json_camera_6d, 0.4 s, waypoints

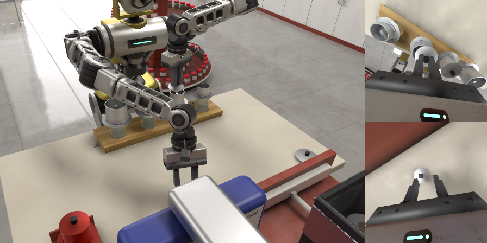R 10 188 896, 5 96 27, -96 12 -24, 37. L -23 -141 1145, -4 81 58, -68 40 -62, 14. Base. Camera 737, 4 -81 -58
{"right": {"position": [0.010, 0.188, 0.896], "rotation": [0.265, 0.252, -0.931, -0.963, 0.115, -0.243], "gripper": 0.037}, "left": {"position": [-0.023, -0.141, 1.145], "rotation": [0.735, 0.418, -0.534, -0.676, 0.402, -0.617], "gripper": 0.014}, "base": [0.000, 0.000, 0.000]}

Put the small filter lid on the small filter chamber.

{"right": {"position": [0.029, 0.200, 0.893], "rotation": [0.261, 0.227, -0.938, -0.963, 0.119, -0.240], "gripper": 0.037}, "left": {"position": [-0.020, -0.145, 1.161], "rotation": [0.717, 0.428, -0.550, -0.695, 0.390, -0.604], "gripper": 0.000}, "base": [0.000, 0.000, 0.000]}
